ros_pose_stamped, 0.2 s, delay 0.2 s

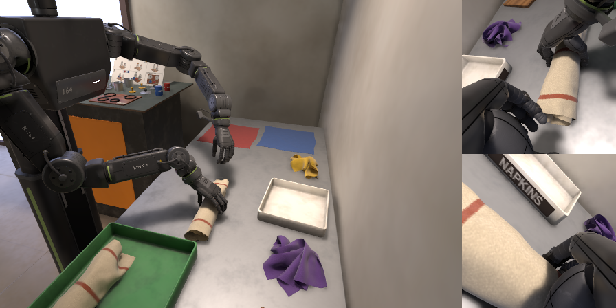R 532 -9 824, 4 0 -100, 100 0 4, 63, tips 13 4 104, 17 79 107, 3 81 105, -11 79 102, -24 83 88. L 499 155 913, -26 0 -96, -69 70 19, 32, tips 13 -17 104, 18 -61 105, 3 -62 105, -10 -62 102, -23 -64 92. Base. Camera 755 -643 1383, -22 85 -48, 97 26 3
right_pose: {position: {x: 0.5322, y: -0.0086, z: 0.8236}, orientation: {x: 0.708, y: 0.706, z: 0.013, w: 0.012}}
right_gripper: {position: 0.0631}
right_thumb: {thumb_x: 0.0128, thumb_y: 0.0043, thumb_z: 0.1042}
right_index: {index_x: 0.0172, index_y: 0.0793, index_z: 0.1070}
right_middle: {middle_x: 0.0032, middle_y: 0.0808, middle_z: 0.1051}
right_ring: {ring_x: -0.0105, ring_y: 0.0793, ring_z: 0.1019}
right_little: {little_x: -0.0237, little_y: 0.0831, little_z: 0.0880}
left_pose: {position: {x: 0.4986, y: 0.1553, z: 0.9126}, orientation: {x: 0.383, y: -0.914, z: -0.051, w: 0.122}}
left_gripper: {position: 0.0319}
left_thumb: {thumb_x: 0.0125, thumb_y: -0.0172, thumb_z: 0.1045}
left_index: {index_x: 0.0179, index_y: -0.0614, index_z: 0.1050}
left_middle: {middle_x: 0.0031, middle_y: -0.0621, middle_z: 0.1053}
left_ring: {ring_x: -0.0102, ring_y: -0.0621, ring_z: 0.1018}
left_little: {little_x: -0.0232, little_y: -0.0639, little_z: 0.0918}
base: {forward: 0.0000, left: 0.0000, turn_left: 0.000}

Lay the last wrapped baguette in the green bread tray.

right_gripper: {position: 0.0545}
right_thumb: {thumb_x: 0.0128, thumb_y: 0.0135, thumb_z: 0.1042}
right_index: {index_x: 0.0182, index_y: 0.0873, index_z: 0.1050}
right_middle: {middle_x: 0.0033, middle_y: 0.0727, middle_z: 0.1051}
right_ring: {ring_x: -0.0105, ring_y: 0.0715, ring_z: 0.1020}
right_little: {little_x: -0.0227, little_y: 0.0690, little_z: 0.0920}
left_pose: {position: {x: 0.4986, y: 0.1552, z: 0.9126}, orientation: {x: 0.383, y: -0.914, z: -0.051, w: 0.122}}
left_gripper: {position: 0.0321}
left_thumb: {thumb_x: 0.0122, thumb_y: -0.0165, thumb_z: 0.1046}
left_index: {index_x: 0.0179, index_y: -0.0619, index_z: 0.1052}
left_middle: {middle_x: 0.0030, middle_y: -0.0619, middle_z: 0.1054}
left_little: {little_x: -0.0238, little_y: -0.0639, little_z: 0.0916}
base: {forward: 0.0000, left: -0.0001, turn_left: 0.000}
